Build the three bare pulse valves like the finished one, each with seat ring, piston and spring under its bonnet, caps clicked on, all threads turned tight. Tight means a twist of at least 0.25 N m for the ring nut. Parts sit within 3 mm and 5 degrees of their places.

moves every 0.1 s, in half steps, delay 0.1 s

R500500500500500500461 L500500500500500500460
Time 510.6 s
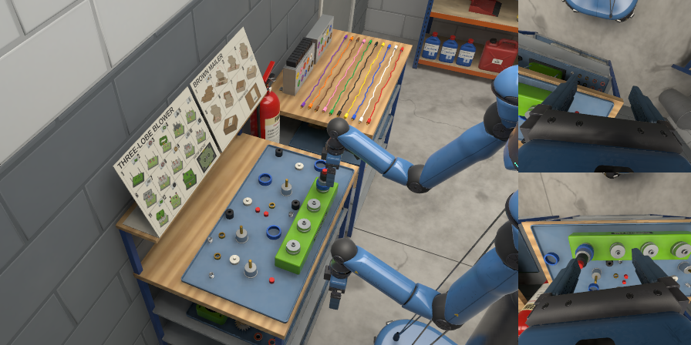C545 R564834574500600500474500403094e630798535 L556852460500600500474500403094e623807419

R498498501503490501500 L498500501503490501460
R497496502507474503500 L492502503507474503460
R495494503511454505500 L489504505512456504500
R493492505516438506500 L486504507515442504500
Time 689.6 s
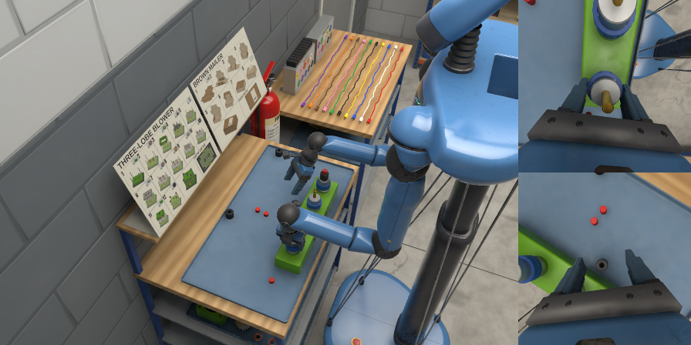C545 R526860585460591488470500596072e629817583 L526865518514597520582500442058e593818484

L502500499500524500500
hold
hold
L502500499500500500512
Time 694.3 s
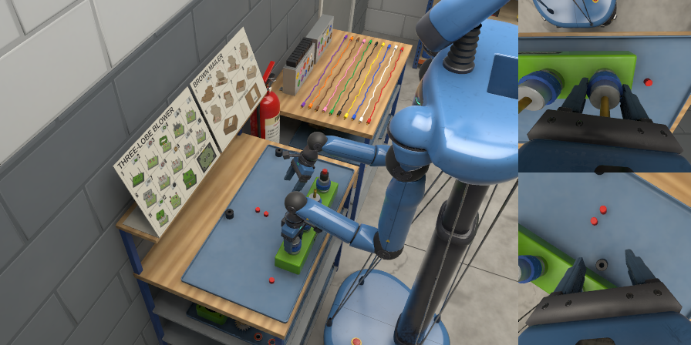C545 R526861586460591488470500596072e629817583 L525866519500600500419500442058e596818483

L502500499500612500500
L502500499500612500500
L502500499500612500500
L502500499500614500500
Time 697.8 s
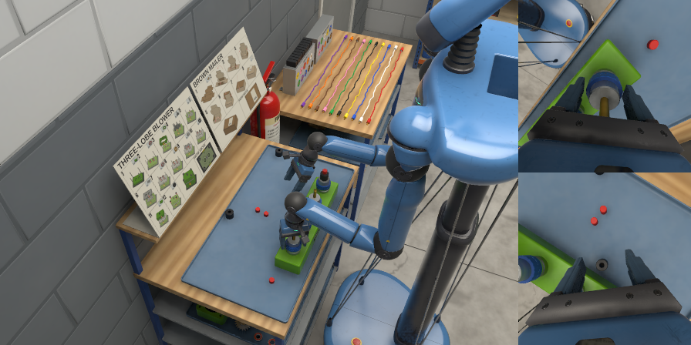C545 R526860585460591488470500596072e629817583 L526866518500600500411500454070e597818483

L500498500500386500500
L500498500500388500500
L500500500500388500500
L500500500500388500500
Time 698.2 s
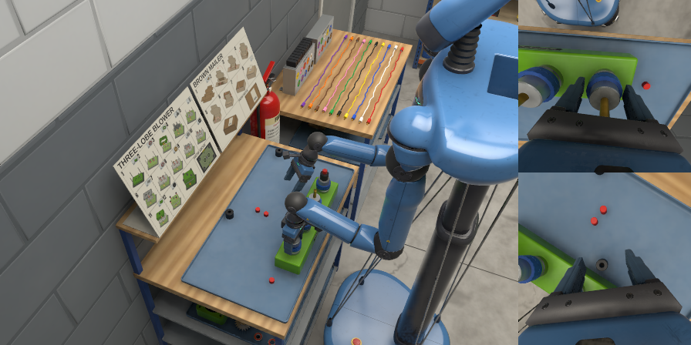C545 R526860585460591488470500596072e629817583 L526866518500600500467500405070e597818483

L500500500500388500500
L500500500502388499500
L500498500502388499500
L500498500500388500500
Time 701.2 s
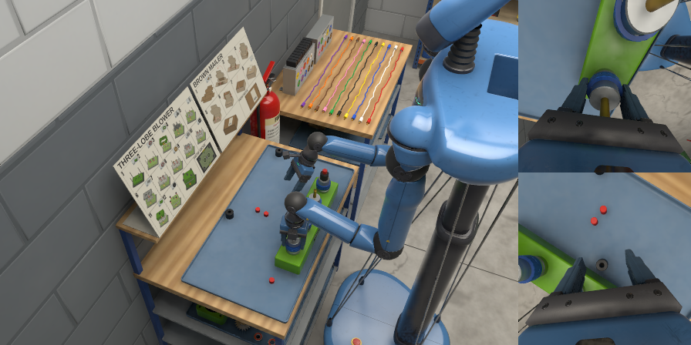C545 R526860585460591488470500596072e629817583 L526866518500600500590500456058e596818483

L500500500500612500500
L500500500500614500500
L500500500500614500500
L500500500500612500500
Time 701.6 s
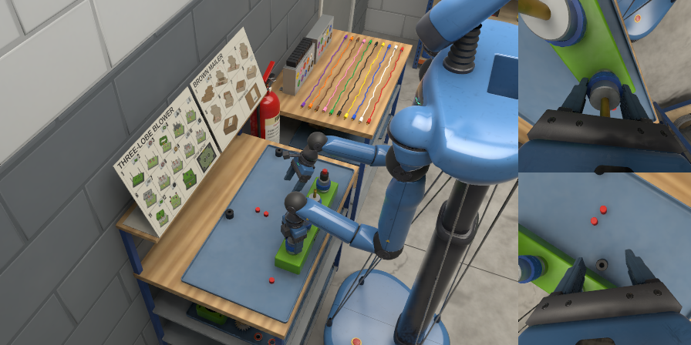C545 R526860585460591488470500596072e629817583 L526866518500600500524500403058e596818483

L500500500500612500500
L500500500500612500500
L500500500500612500500
L500500500500612500500
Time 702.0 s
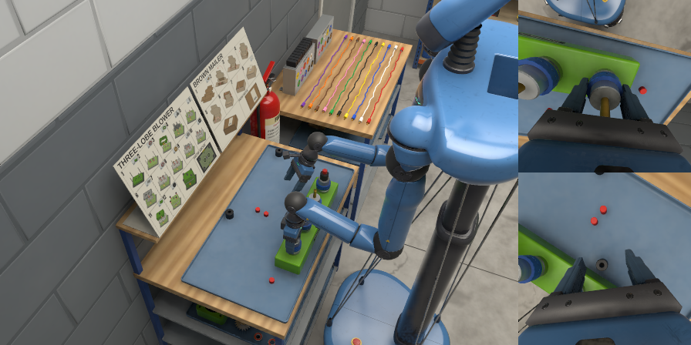C545 R526860585460591488470500596072e629817583 L526866519500600500433500426058e596818483

L500500500500612500500
L500500500500612500500
L500500500500612500500
L500500500500612500500
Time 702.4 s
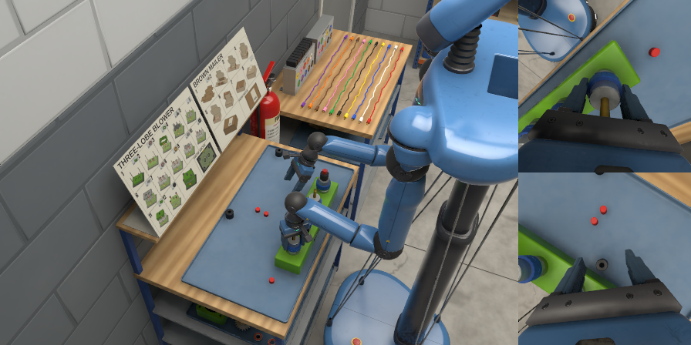C545 R526860585460591488470500596072e629817583 L526866519500600500400500492058e596818483

L500500500500612500500
L500500500500614500500
L500500500500614500500
L500500500500612500500
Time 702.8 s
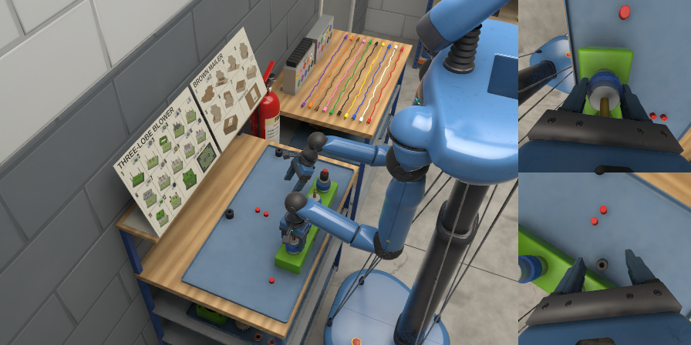C545 R526860585460591488470500596072e629817583 L526866519500600500430500571058e597818483

L500500500500612500500
L500500500500612500500
L500500500500602500500
L500500500500584500500
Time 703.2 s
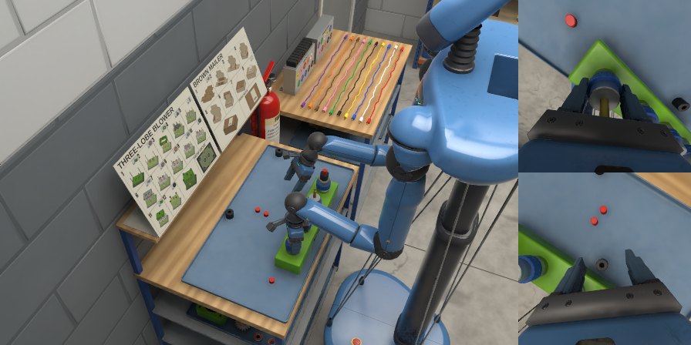C545 R526860585460591488470500596072e629817583 L526866518500600500505500600058e597818483

L500500500500556500500
L500500500500524500500
hold
hold
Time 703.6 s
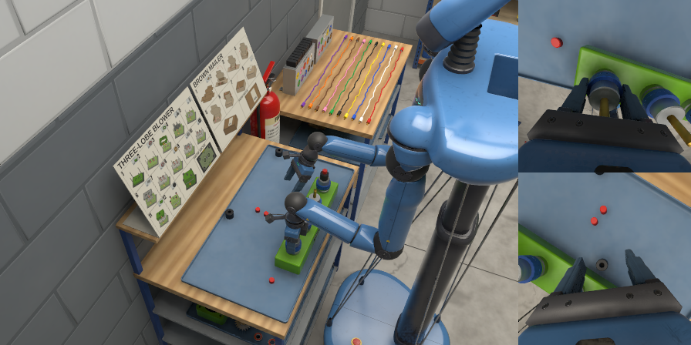C545 R526860585460591488470500596072e629817583 L526866518500600500531500595058e597818483

L500500500500500500512
hold
hold
hold
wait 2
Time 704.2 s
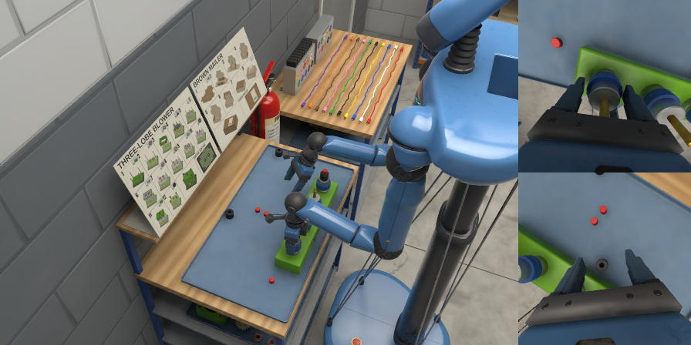C545 R526860585460591488470500596072e629817583 L526866518500600500531500595070e597818483

L500500500500492500500
L500500500500458500500
L500498500500420500500
L500498500500398500500
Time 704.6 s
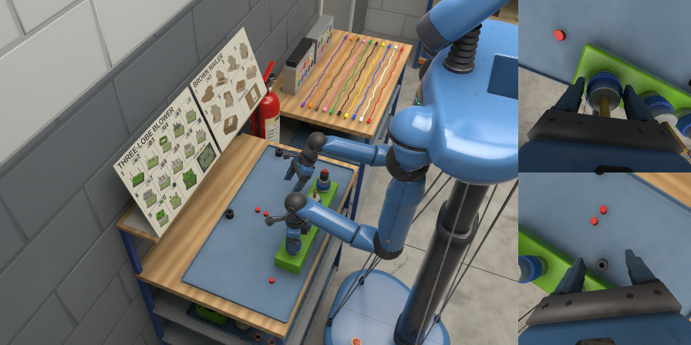C545 R526860585460591488470500596072e629817583 L526866518500600500488500599070e597818483

L500500500500390500500
L500500500500386500500
L502500499500384500500
L502500499500386500500
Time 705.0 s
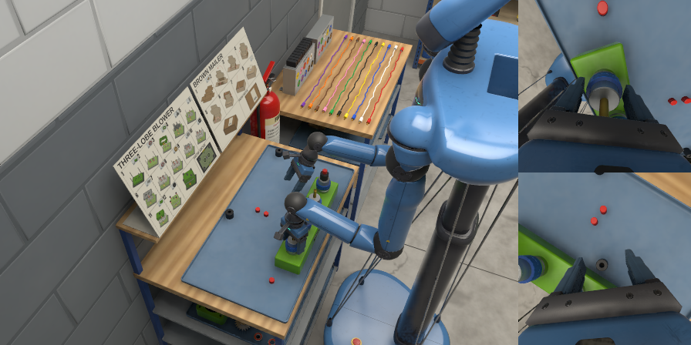C545 R526860585460591488470500596072e629817583 L526866518500600500422500563070e597818483

L500500500500386500500
L500498500500384500500
L500498500499386498500
L500500500499386498500
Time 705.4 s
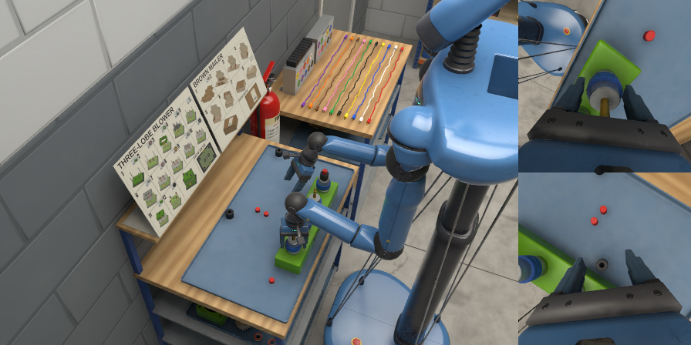C545 R526860585460591488470500596072e629817583 L526866518500600500402500480070e596818483

L500500500500384500500
L500500500500384500500
L500500500500386500500
L500500500500386500500
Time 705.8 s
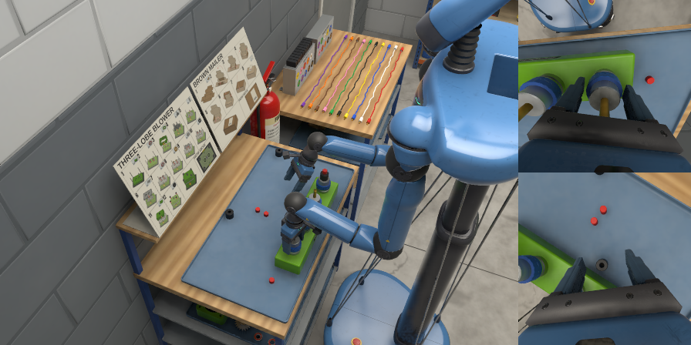C545 R526860585460591488470500596072e629817583 L525866518500600500454500411070e596818483

L500500500500384500500
L500500500500384500500
L500498500500386500500
L500498500500386500500
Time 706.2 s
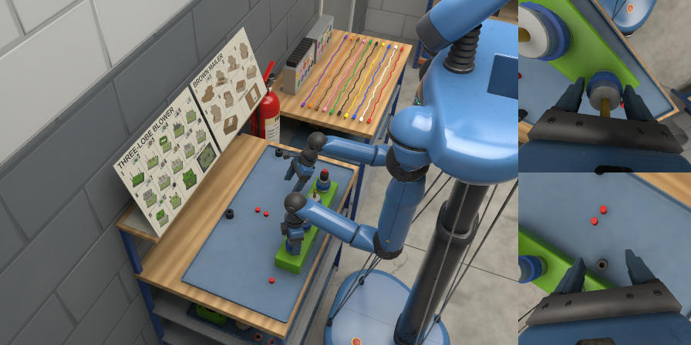C545 R526860585460591488470500596072e629817583 L525866518500600500540500408070e596818483

L501500502500386500500
L503500501500384500500
L502500499500384500500
L500500500500386500500
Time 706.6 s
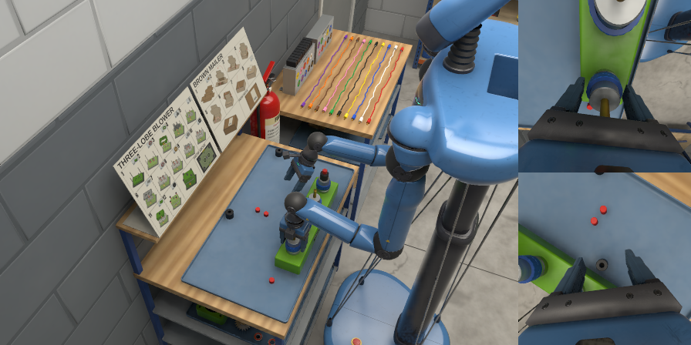C545 R526860585460591488470500596072e629817583 L526866518500600500599500484070e597818483

L500500500500386500500
L500498500500384500500
L500498500500388500500
L500500500500406500500
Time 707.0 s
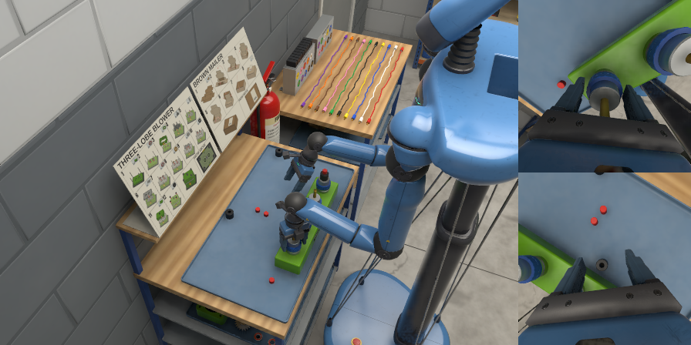C545 R526860585460591488470500596072e629817583 L526866518500600500582500557070e597818483

L500500500500428500500
L500500500500460500500
L500500500500486500500
hold
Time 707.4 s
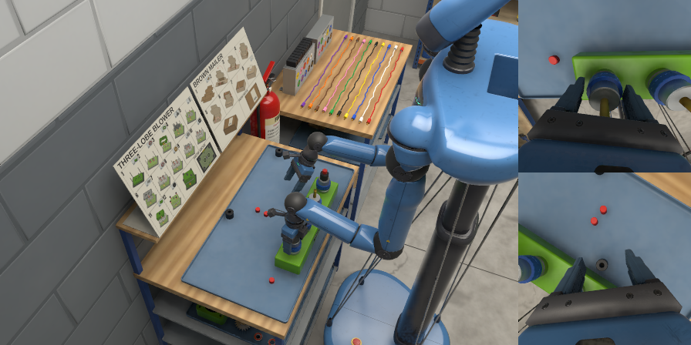C545 R526860585460591488470500596072e629817583 L526866518500600500558500582070e597818483

hold
L500498500500502500478
hold
hold
hold
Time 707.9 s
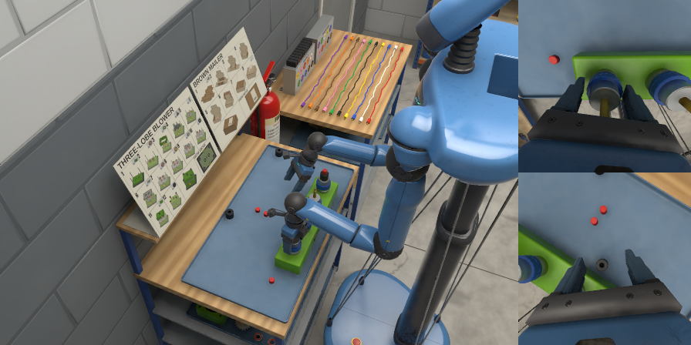C545 R526860585460591488470500596072e629817583 L525866518500600500558500581063e596818483

hold
hold
L500500500500506500500
L502500499500540500500
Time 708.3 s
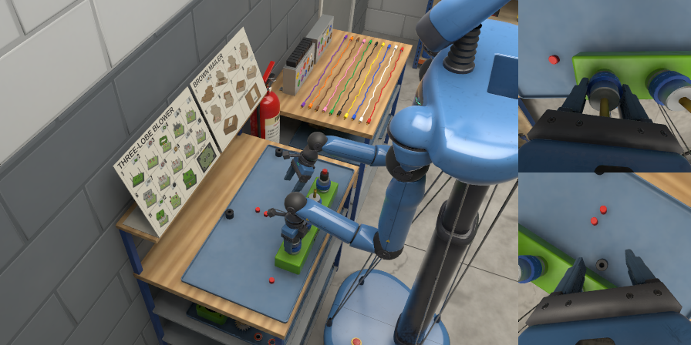C545 R526860585460591488470500596072e629817583 L525866519500600501560500580058e596818483

L502500499498576501500
L502500499498596501500
L502500499500606500500
L502500499500608500500
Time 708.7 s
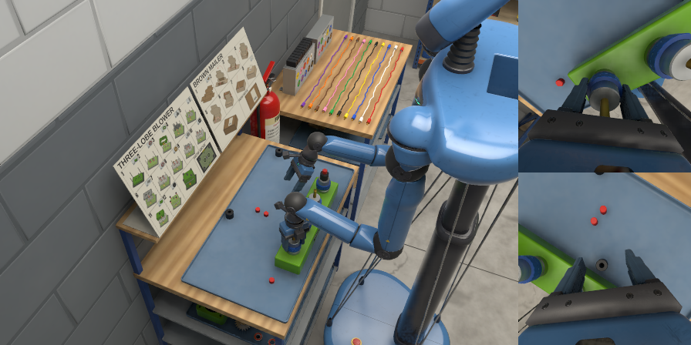C545 R526861585460591488470500596072e629817583 L526866519500600500599500513058e596818483

L500500500500608500500
L500500500500610500500
L500500500500610500500
L500500500500608500500
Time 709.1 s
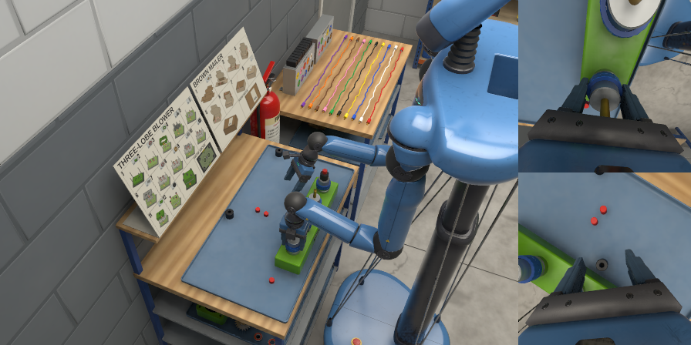C545 R526860585460591488470500596072e629817583 L526866519500600500582500443058e596818483

L500500500501608502500
L500500500500610500500
L500500500500610500500
L500500500500608500500
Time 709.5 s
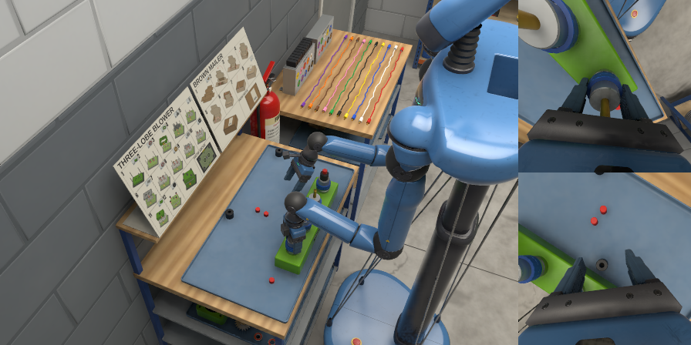C545 R526860585460591488470500596072e629817583 L526866518500600499513499401058e596818483

L500500500502608499500
L500500500502610499500
L500500500502610499500
L500500500502608499500
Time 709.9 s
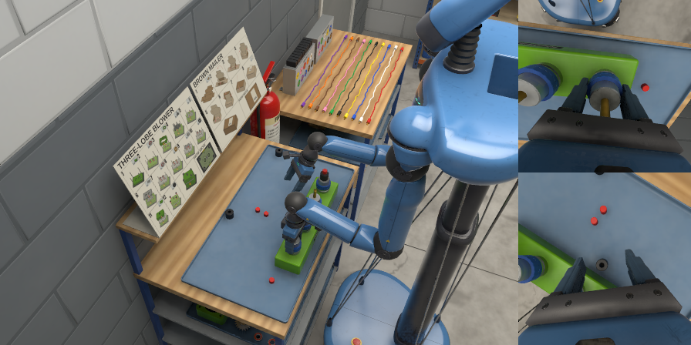C545 R526860585460591488470500596072e629817583 L526867518500600499435499424058e597818483

L500500500502608499500
L500500500502608499500
L500500500502608499500
L500500500501610497500
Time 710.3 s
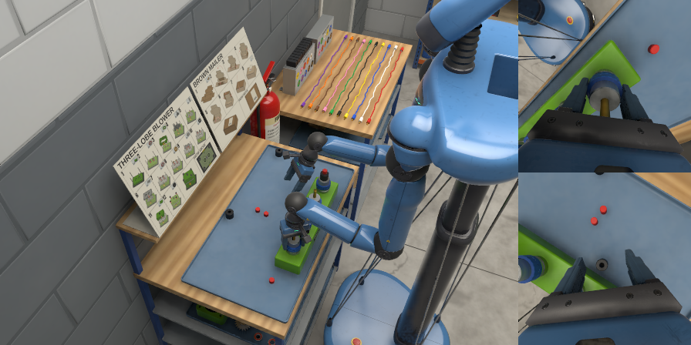C545 R526860585460591488470500596072e629817583 L526867518499600500400499508058e597818483

L500500500499610498500
L500500500499608498500
L500500500499608498500
L500500500499602498500
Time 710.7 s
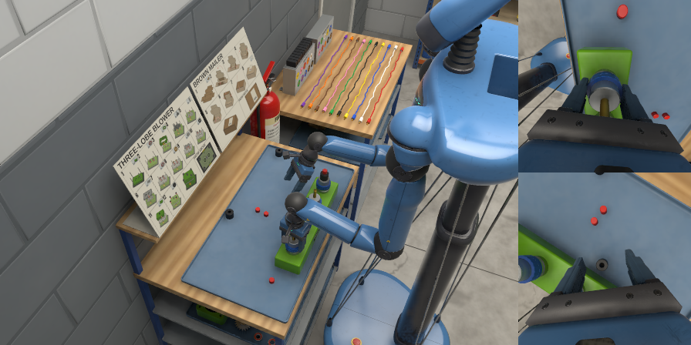C545 R526860585460591488470500596072e629817583 L525867518499600500439499579058e597818483

L500500500499594498500
L502500499499582498500
L502500499499570498500
L502500499499556498500
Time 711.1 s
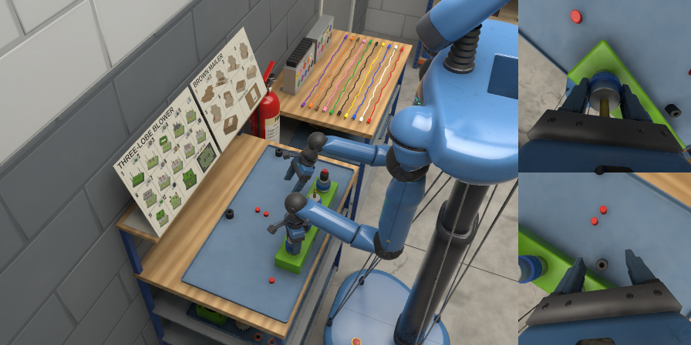C545 R526861585460591488470500596072e629817583 L525867518500600501488499599058e597818483

L502500499499542498500
L502500499499534498500
L502500499498530501500
L502500499498522501500
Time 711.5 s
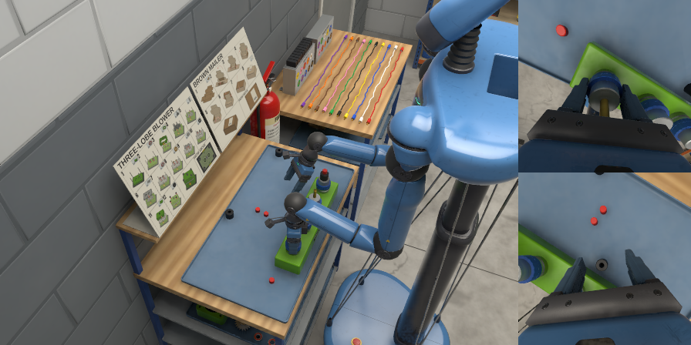C545 R526861585460591488470500596072e629817583 L525867518500600500513500599058e597818483

hold
hold
L500500500500508500514
hold
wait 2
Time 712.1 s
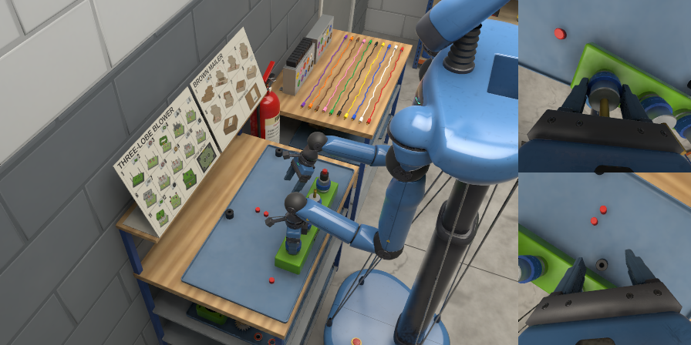C545 R526860585460591488470500596072e629817583 L526867518500600500514500599058e597818483

hold
hold
L500496500
L499482498497502499500
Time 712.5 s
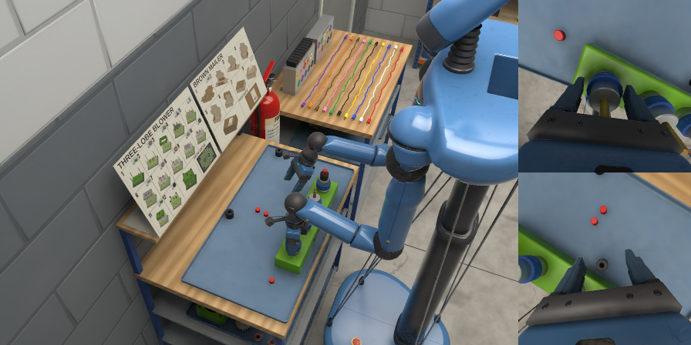C545 R526860585460591488470500596072e629817583 L526867518500600500517500598072e597818483

L494468499497504502500
L479466505498506508500
L466474511499506516500
L463484516503508525500
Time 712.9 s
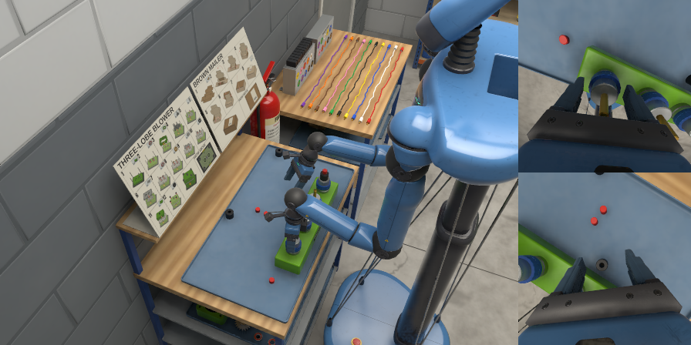C545 R526860585460591488470500596072e629817583 L522861519496600499521502598072e594818484

L462490519507508531500
L465494524510506532500
L467494530510506532500
L469496539510508535500
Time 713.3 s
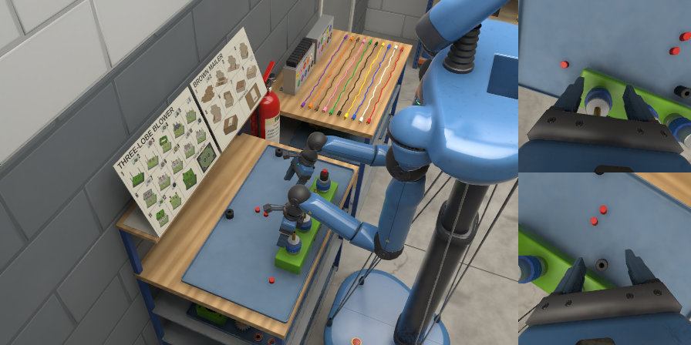C545 R526860585460591488470500596072e629817583 L513858525470595505526503597072e598817482

L468498544510508535500
L464500547512510531500
L459504550512514528500
L450514551511518526500
